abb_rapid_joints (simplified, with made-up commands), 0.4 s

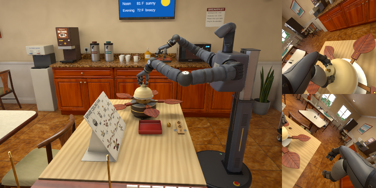R joints 114 77 -84 112 79 -76 35, 521 -370 1174, 17 0 -99, 99 0 17, 41, tips 15 19 125, 24 75 125, 6 75 125, -10 40 66, -22 39 60. L joints 83 18 -72 72 72 -66 12, 662 -2 1014, 0 -2 -100, -76 66 -1, 30, tips 14 -23 124, 23 -68 125, 5 -69 125, -10 -43 56, -22 -42 51. Torso joints 675. Base. Camera 574 1484 1437, 7 -95 -32, -100 -7 -1
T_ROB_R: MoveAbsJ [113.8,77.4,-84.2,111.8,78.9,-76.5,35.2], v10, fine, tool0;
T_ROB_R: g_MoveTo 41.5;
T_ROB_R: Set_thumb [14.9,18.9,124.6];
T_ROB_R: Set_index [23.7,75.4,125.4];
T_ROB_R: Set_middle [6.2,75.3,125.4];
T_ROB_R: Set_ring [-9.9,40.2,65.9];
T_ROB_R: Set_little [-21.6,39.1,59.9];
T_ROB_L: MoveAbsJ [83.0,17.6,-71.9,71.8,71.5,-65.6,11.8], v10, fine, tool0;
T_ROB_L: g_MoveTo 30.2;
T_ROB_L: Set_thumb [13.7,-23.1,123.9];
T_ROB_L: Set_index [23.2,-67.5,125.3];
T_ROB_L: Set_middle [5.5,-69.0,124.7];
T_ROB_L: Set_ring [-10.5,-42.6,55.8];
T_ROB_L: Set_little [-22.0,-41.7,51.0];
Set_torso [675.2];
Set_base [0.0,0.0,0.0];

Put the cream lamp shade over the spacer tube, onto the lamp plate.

T_ROB_R: MoveAbsJ [113.7,77.5,-84.2,111.7,79.0,-76.4,35.1], v10, fine, tool0;
T_ROB_R: g_MoveTo 41.2;
T_ROB_R: Set_thumb [15.0,18.7,124.6];
T_ROB_R: Set_index [23.6,75.0,125.4];
T_ROB_R: Set_middle [6.2,75.3,125.3];
T_ROB_R: Set_ring [-10.0,40.2,65.9];
T_ROB_R: Set_little [-21.2,39.1,59.5];
T_ROB_L: MoveAbsJ [82.5,17.6,-72.1,71.9,71.2,-65.2,11.9], v20, fine, tool0;
T_ROB_L: g_MoveTo 15.5;
T_ROB_L: Set_thumb [17.6,-52.7,113.8];
T_ROB_L: Set_index [21.4,-53.1,121.1];
T_ROB_L: Set_middle [5.4,-54.0,119.0];
T_ROB_L: Set_ring [-10.7,-42.7,55.7];
T_ROB_L: Set_little [-21.4,-41.2,51.4];
